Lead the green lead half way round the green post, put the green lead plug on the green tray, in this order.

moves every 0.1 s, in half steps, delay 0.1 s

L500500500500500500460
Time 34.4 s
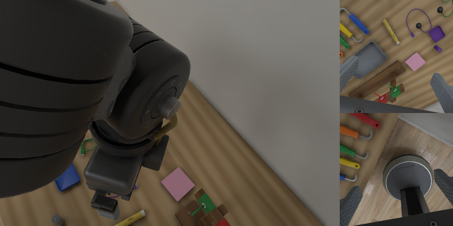C555 R474612172500600500475500403110e419521135 L496587279500600500525500597110e435522295

L490512508500508500460e489500511
L478534521500522500460e474504532
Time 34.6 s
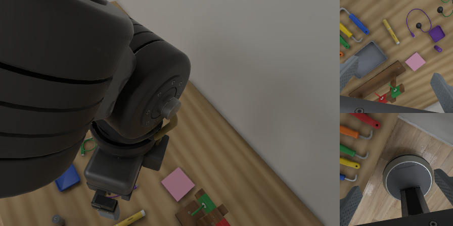C555 R474612172500600500475500403110e419521135 L496587279500600500526500597110e435522295

L463556538500536500500e465518559
L450574552500548500460
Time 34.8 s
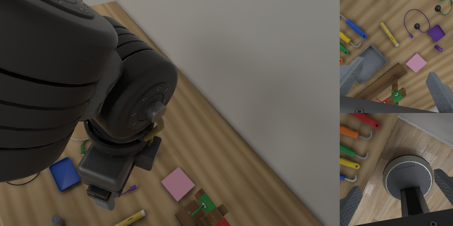C555 R474612172500600500475500403110e419521135 L493592282500600500535500594089e432522297

L444582559500556500460
L442584560500558500465
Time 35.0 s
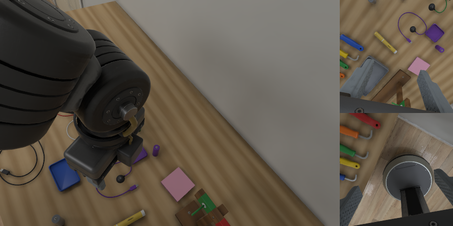C555 R474612172500600500475500403110e419521135 L488600287500600500552500586060e429525305

L442582560500558500500e450536563
L442580560500558500500e449534555
